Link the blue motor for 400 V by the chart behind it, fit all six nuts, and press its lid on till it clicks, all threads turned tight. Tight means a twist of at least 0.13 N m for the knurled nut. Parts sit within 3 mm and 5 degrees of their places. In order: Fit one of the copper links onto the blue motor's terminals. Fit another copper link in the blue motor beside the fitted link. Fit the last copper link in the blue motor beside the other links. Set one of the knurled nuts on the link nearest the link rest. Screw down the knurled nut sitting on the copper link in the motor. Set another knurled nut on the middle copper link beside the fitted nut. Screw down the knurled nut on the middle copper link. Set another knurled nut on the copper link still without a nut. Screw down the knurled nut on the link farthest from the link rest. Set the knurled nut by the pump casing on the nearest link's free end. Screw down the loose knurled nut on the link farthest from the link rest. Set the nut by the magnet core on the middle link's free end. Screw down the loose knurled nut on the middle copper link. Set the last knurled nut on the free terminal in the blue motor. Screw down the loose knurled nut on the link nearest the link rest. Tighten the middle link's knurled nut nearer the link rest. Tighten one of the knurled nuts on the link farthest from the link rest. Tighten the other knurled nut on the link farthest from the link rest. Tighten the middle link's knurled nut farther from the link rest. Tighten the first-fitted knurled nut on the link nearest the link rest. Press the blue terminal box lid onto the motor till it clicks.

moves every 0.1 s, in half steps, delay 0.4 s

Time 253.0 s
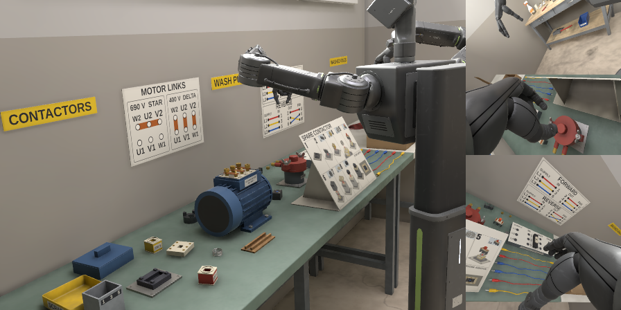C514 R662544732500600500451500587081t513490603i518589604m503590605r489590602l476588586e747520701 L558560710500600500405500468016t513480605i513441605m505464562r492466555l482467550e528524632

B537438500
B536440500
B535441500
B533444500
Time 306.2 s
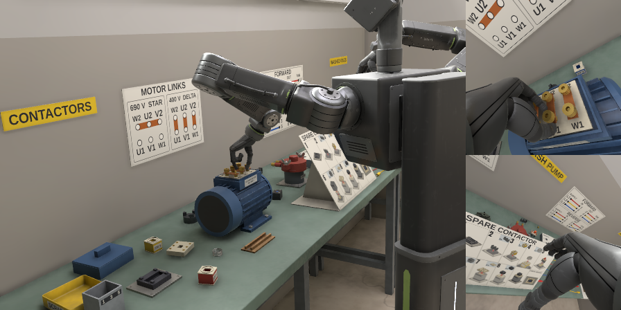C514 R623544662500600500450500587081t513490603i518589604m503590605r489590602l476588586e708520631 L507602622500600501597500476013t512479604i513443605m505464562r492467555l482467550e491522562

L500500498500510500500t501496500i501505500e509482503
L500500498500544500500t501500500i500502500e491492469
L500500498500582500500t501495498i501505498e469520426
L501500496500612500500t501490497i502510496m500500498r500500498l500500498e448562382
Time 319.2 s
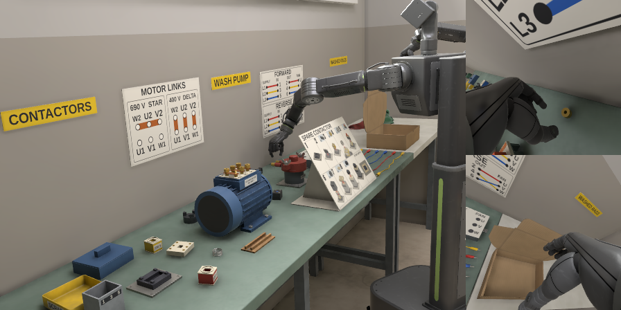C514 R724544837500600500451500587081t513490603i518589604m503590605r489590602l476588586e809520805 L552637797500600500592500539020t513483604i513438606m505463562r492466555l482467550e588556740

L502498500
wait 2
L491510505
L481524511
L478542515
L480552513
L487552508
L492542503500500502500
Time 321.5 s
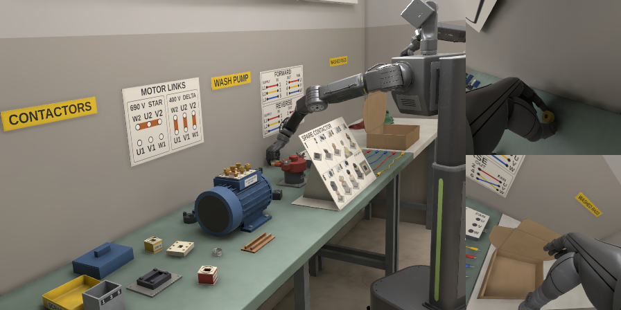C514 R724544837500600500451500587081t513490603i518589604m503590605r489590602l476588586e809520805 L548648800500600500592500539009t513477604i513447605m506463562r492466555l482467550e594566748

Lt501490497i502510496m500500497r500500497l500500498
Lt502487496i502512495
Li501511496
L503488495m500500497r500500498l501500498e496488503
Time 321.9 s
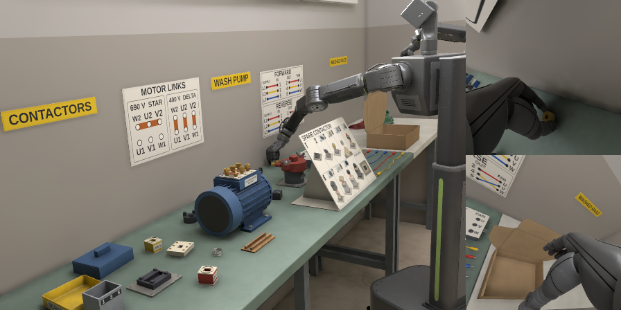C514 R724544837500600500451500587081t513490603i518589604m503590605r489590602l476588586e809520805 L548648800500600500592500539008t513476605i513449606m506463562r492466555l482467550e594566748

L507470493r500500498
L520448485i502512496m500500497r500500498l501500498
L538428472
L547410465500508500500m500500498r500500498l500500498e459424441
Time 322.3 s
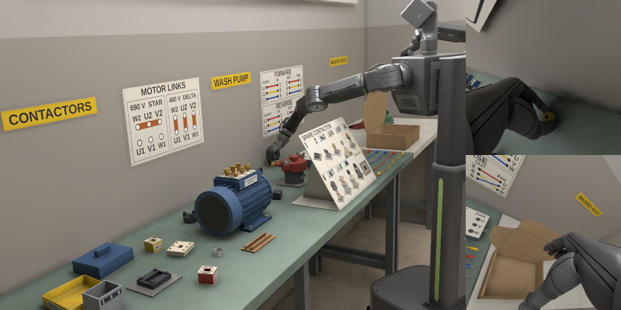C514 R724544837500600500451500587081t513490603i518589604m503590605r489590602l476588586e809520805 L548648800500600500592500539006t513474604i513450605m506463559r492466553l482467548e594565748

L545396465500522500500e462412433
L536388472500534498500m500500498r500500498l500500498e467414430
L523382480498544498500e477420427
L513390490498544498500m500500498r500499499l500499499
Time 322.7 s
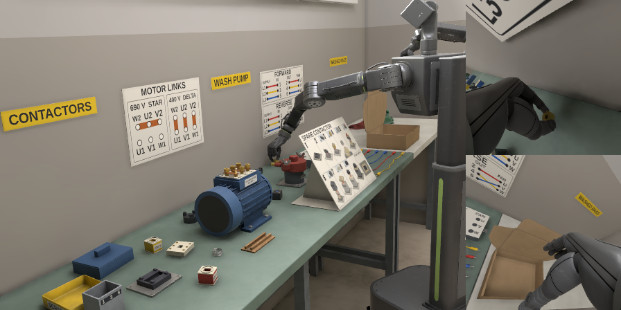C514 R724544837500600500451500587081t513490603i518589604m503590605r489590602l476588586e809520805 L552640798499600501592500539006t513474604i513450605m506463556r492466551l483467546e589556741

L507406493498540498500
L504432497500528500500
L502462498500516500500
Lr500499499l500499499
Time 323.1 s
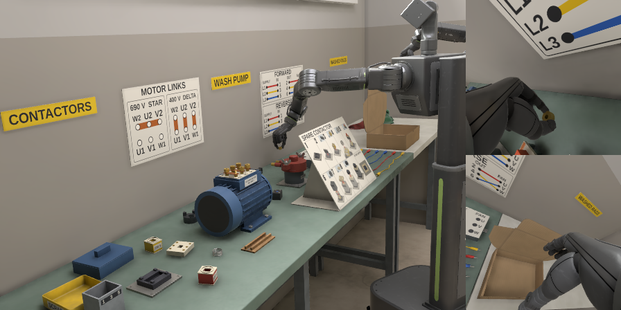C514 R724544837500600500451500587081t513490603i518589604m503590605r489590602l476588586e809520805 L557622794499600501598500521006t513474604i513450605m506463554r492467549l482467544e584543729

hold
hold
hold
Lr499499499 B499501500
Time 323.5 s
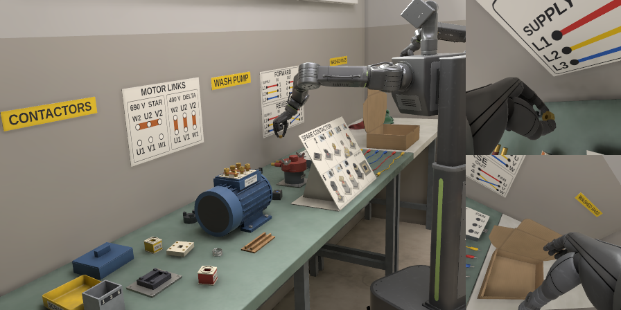C514 R724544837500600500451500587081t513490603i518589604m503590605r489590602l476588586e809520805 L558612793500600500600500505006t513474604i513450605m506463553r492466548l482466543e583539723

B497504500
B495509500
B492515500
B489520500
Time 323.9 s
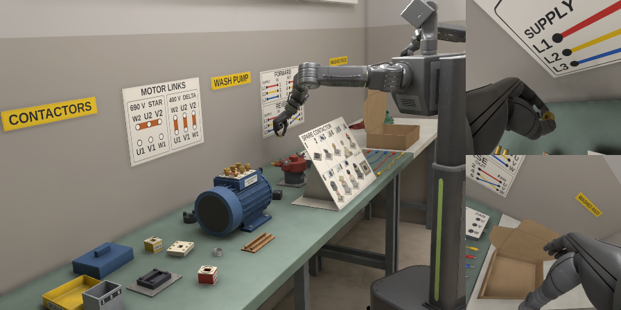C514 R724544837500600500451500587081t513490603i518589604m503590605r489590602l476588586e809520805 L558612793500600500600500505006t513474604i513450605m506463553r492464547l482465543e583539723

B486524500
B483528500
B480533500
B478537500
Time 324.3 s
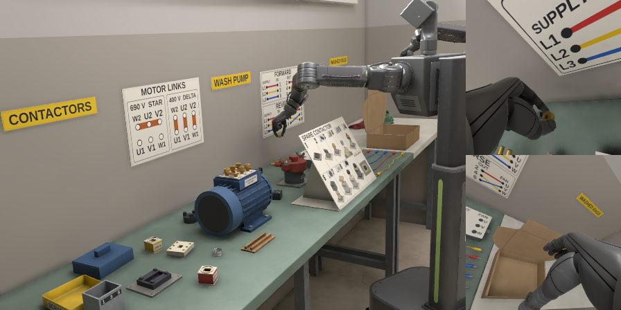C514 R720544830500600500451500587081t513490603i518589604m503590605r489590602l476588586e805520800 L554611787500600500600500505006t513474604i513450605m506463553r491464547l482465542e580539717

B476541501
B473545501
B471548500
B469551500
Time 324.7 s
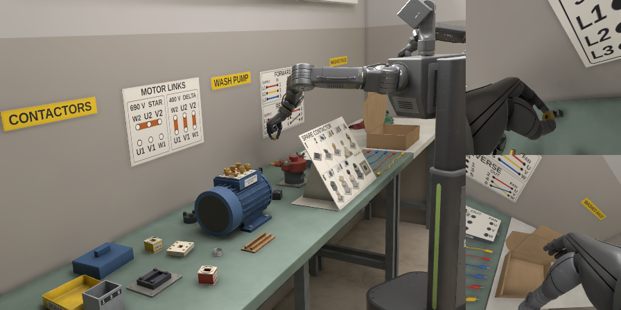C514 R713544818500600500451500587081t513490603i518589604m503590605r489590602l476588586e797520786 L547611774500600500600500505006t513474604i513450605m506463553r491464547l482465542e572539704

B468554501
B466557501
B465559500
B464561500
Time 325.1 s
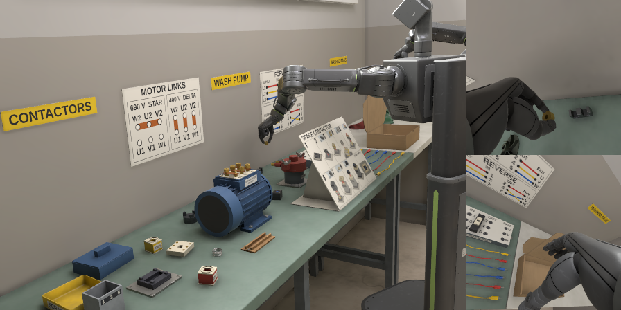C514 R699544794500600500451500587081t513490603i518589604m503590605r489590602l476588586e785520766 L533611750500600500600500505006t513474604i513450605m506463553r491464547l482465542e560539683

B463563500
B462564501
B461565501
B461565501
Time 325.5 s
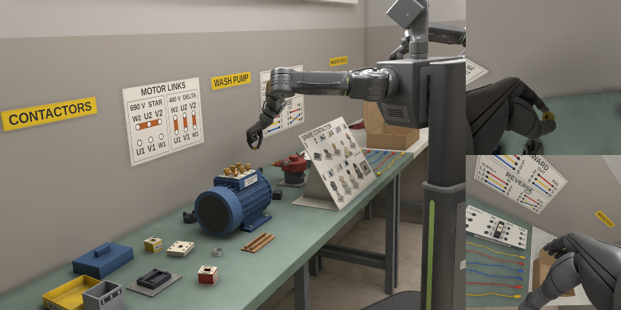C514 R684544769500600500451500587081t513490603i518589604m503590605r489590602l476588586e771520741 L518611724500600500600500505006t513474604i513450605m506463553r491464547l482465542e545539658

B461565500
B462565500
B462564500
B463563501
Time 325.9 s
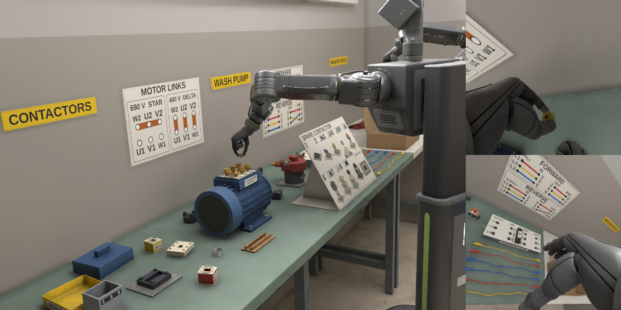C514 R668544740500600500451500587081t513490603i518589604m503590605r489590602l476588586e755520713 L502612696500600500600500505006t513474604i513450605m506463553r491464547l482465542e529539629

B464562501
B465560500
B465557500
B467555500
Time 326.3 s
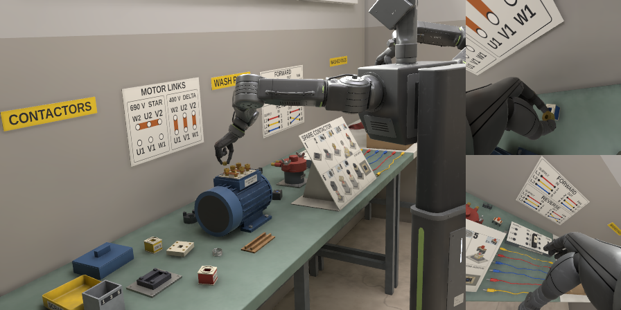C514 R654544716500600500451500587081t513490603i518589604m503590605r489590602l476588586e739520685 L488612672500600500600500505006t513474604i513450605m506463553r491464547l482465542e514539602

B469552501
B471549500
B473546500
B475542500
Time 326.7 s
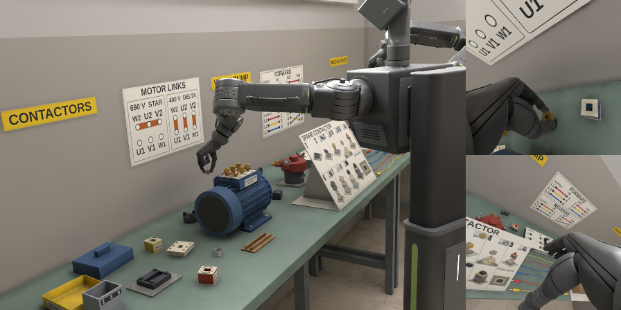C514 R639544691500600500451500587081t513490603i518589604m503590605r489590602l476588586e724520660 L473612646500600500600500506006t513474604i513450605m506463553r491464547l482465542e499539577

B477538501
B480534501
B483530500
B485525500
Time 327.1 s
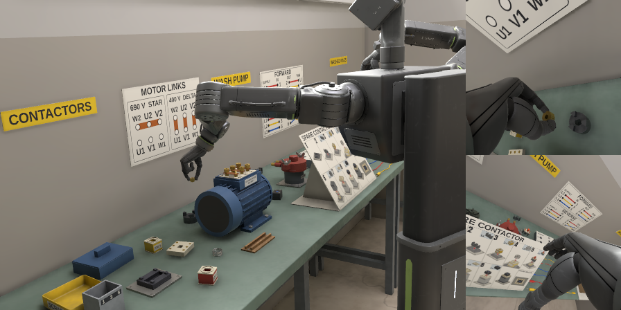C514 R627544671500600500451500587081t513490603i518589604m503590605r489590602l476588586e713519640 L461612626500600500600500506006t513474604i513450605m506463553r491464547l482465542e488539557

B488520500
B491515500
B494510500
B497506500
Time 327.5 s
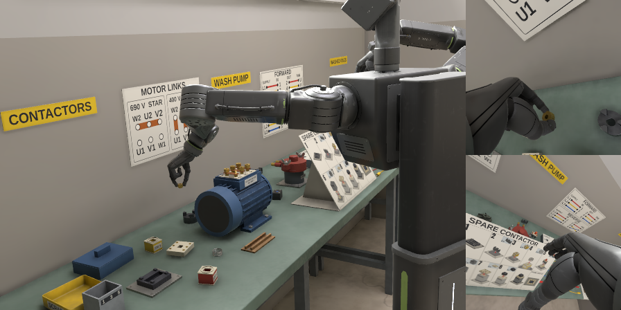C514 R619544657500600500450500587081t513490603i518589604m503590605r489590602l476588586e705519627 L453612612500600500600500506006t513474604i513450605m506463553r491464547l482465542e480539543

hold
hold
hold
hold
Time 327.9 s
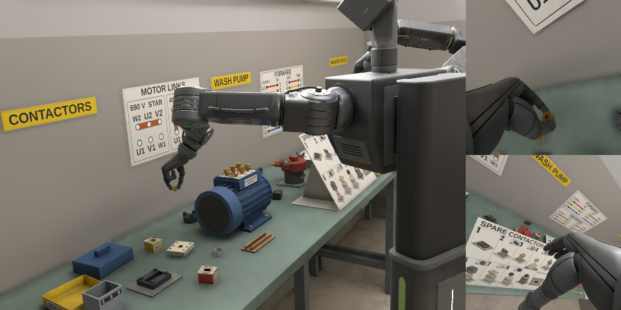C514 R617544653500600500450500587081t513490603i518589604m503590605r489590602l476588586e702520623 L451612608500600500600500506006t513474604i513450605m506463553r491464547l482465542e477539538

Lt500488496
hold
hold
hold
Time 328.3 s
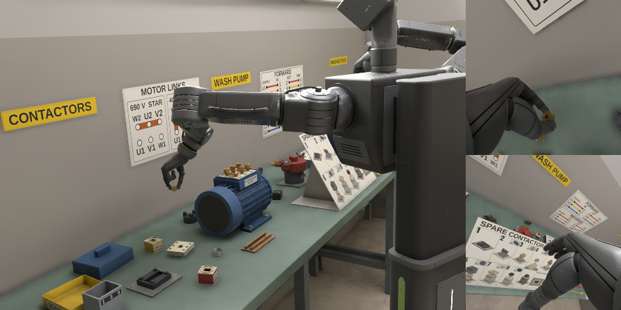C514 R617544654500600500451500587081t513490603i518589604m503590605r489590602l476588586e702520623 L451612608500600500600500506006t513474604i513450605m506463553r491464547l482465542e477539538

L504476499500506500500
L512452500500512500500
L539428502500520500500
L572420506500526500500e503456481
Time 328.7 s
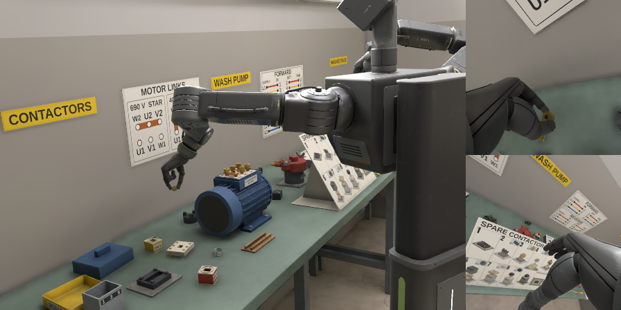C514 R617544653500600500451500587081t513490603i518589604m503590605r489590602l476588586e702520623 L451612608500600500600500506006t512474604i513449605m506463553r491464547l482465542e477539538

L601424511500530500500e507448491
L619432515500532500500e511442504
L630440517500534500500e514442512
L634446516500534500500e520436523
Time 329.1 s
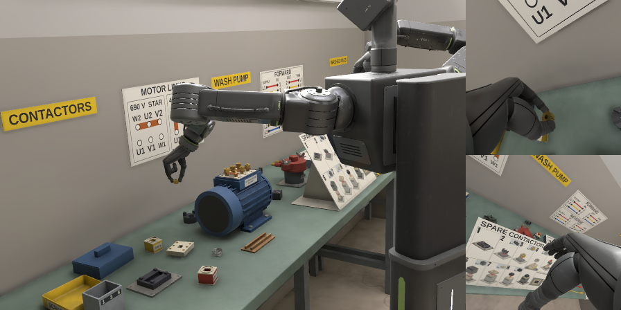C514 R617544653500600500451500587081t513490603i518589604m503590605r489590602l476588586e702520623 L458601609500600500600500494006t512474604i513449605m506463553r491464547l482465542e477536535

L634450516498534498500e523434531
L634458516498534498500e533424544
L628488515498534498500e539426555
L613522512500532498500e535448561
